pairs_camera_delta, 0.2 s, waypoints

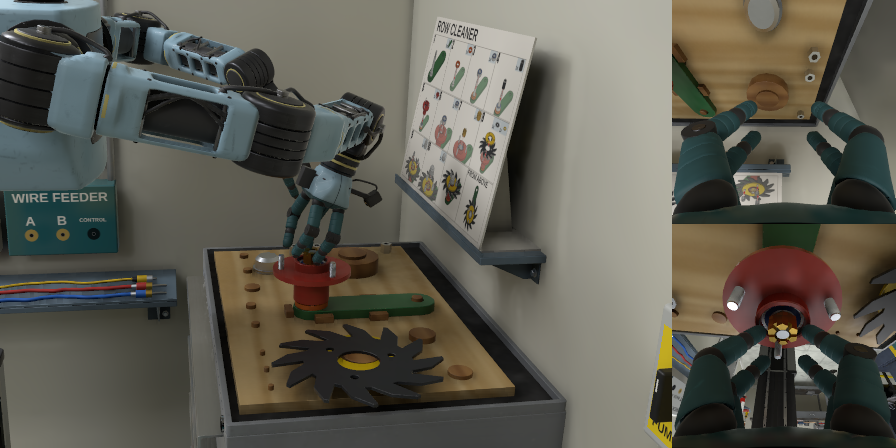R -52 37 1320, -39 91 15, 34 29 -89, 35, tips 18 -25 131, 19 26 131, -19 23 131, -19 -23 131. L -67 -78 1535, 39 85 35, -19 -30 94, 53, tips 18 35 131, 19 -35 131, -19 -34 131, -19 34 131. Base. Camera 563, 4 -95 -30

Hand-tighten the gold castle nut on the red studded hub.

R: position x=+2 y=+1 z=-5 rotation rx=+0.7 ry=-21.6 rz=-6.7 grip=+1 thumb thumb_x=+0 thumb_y=-1 thumb_z=+0 index index_x=+0 index_y=-1 index_z=+0 ring ring_x=+0 ring_y=-1 ring_z=+0 | L: position x=+0 y=+0 z=+0 grip=-1 thumb thumb_x=+0 thumb_y=+0 thumb_z=+0 index index_x=+0 index_y=+0 index_z=+0 middle middle_x=+0 middle_y=+0 middle_z=+0 ring ring_x=+0 ring_y=+0 ring_z=+0 | base forward=+0 left=+0 turn_left=+0.0
